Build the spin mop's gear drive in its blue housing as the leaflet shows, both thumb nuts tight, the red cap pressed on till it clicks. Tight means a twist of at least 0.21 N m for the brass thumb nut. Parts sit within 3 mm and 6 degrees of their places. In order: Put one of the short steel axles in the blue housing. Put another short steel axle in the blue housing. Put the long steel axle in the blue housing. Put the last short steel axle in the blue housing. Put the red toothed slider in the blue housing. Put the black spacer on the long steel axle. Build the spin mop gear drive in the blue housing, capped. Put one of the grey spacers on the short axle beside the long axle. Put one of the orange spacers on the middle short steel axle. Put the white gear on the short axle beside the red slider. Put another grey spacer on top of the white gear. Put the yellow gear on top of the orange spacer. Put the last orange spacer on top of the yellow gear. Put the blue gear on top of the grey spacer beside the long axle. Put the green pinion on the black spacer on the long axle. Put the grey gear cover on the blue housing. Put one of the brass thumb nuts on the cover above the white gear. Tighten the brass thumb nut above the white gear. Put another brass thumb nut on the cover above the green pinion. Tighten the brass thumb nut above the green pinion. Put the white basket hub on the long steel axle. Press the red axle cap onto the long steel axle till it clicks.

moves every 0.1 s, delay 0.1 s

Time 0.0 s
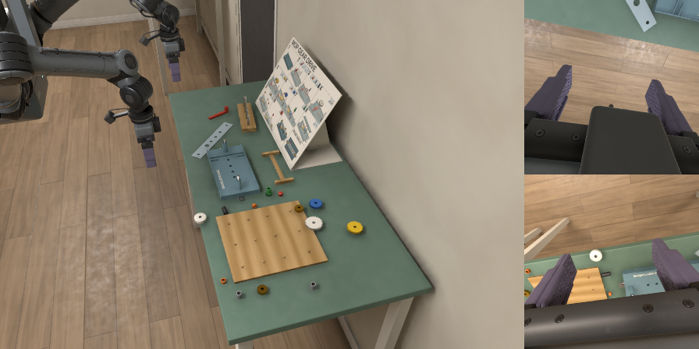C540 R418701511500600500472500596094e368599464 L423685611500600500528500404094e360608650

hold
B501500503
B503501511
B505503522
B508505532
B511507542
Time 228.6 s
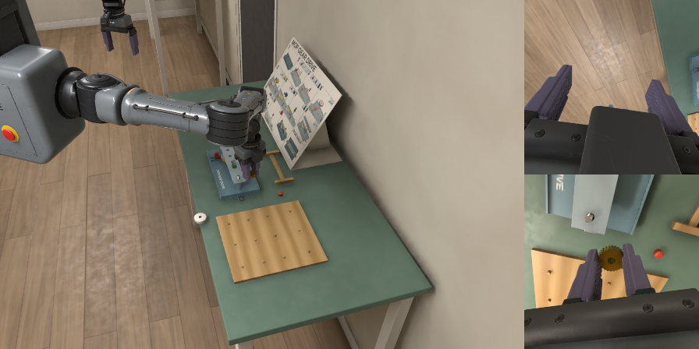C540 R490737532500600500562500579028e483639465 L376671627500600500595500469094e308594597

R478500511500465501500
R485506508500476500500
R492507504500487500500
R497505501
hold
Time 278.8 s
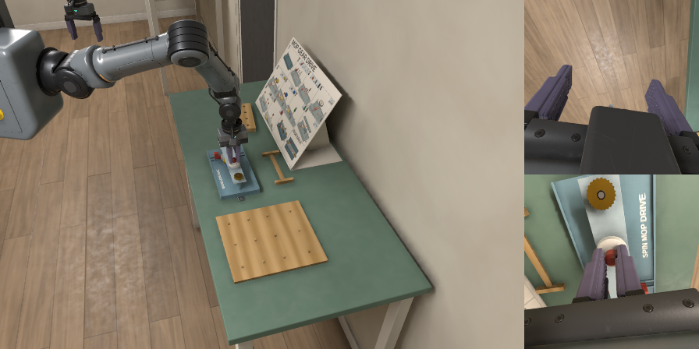C540 R478738552501600500404501472016e457610508 L335671654500600500598500482094e272594615

R499500500
hold
hold
hold
R500500500500500500510
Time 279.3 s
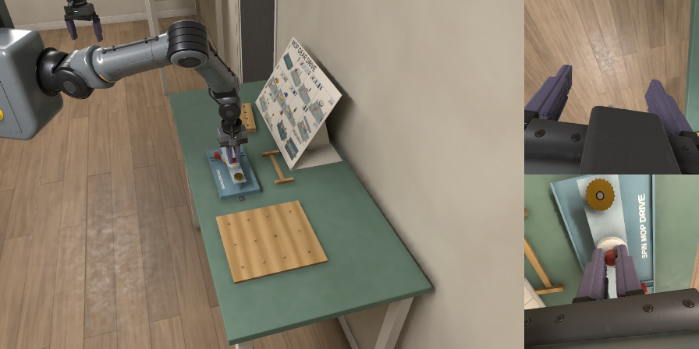C540 R478738551501600500404501472016e457610508 L335671654500600500598500482094e272594615

hold
hold
hold
R500500500500500500524
R500495500
R499488499
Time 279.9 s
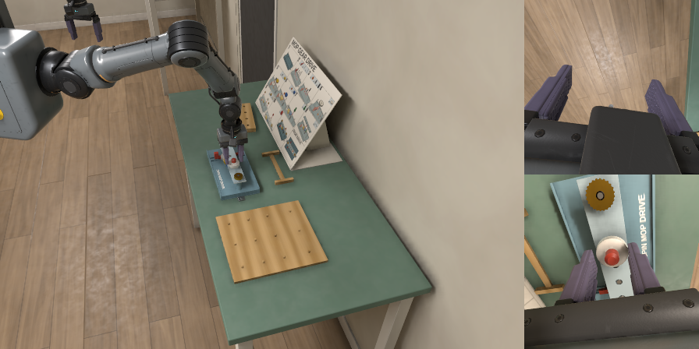C540 R478737551501600500404501472050e457610508 L335671654500600500598500482094e272594615

R494476497
R486466495
R476468493
R468476491
R470484491
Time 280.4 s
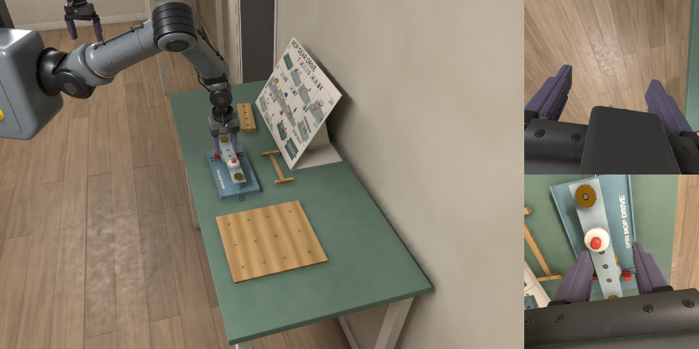C540 R468722548501600500404501472050e449595502 L335671654500600500598500482094e272594615

R478489493
R487493496
R494497499
R498499500
hold
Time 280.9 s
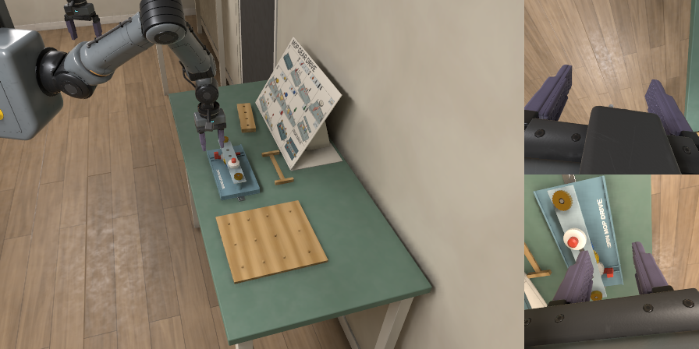C540 R461719546501600500404501472050e446591500 L335671654500600500598500482094e272594615

hold
hold
hold
hold
hold
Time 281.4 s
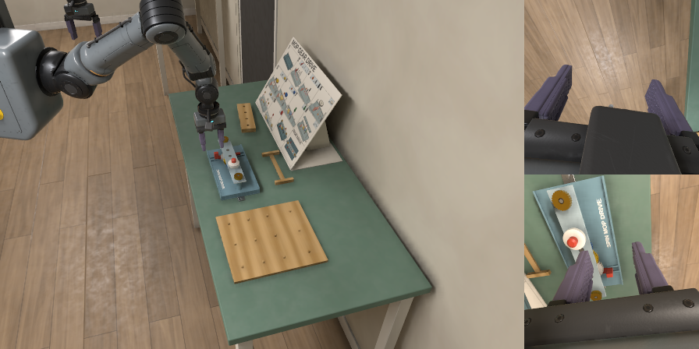C540 R461719546501600500404501472050e446591500 L335671654500600500598500482094e272594615

hold
hold
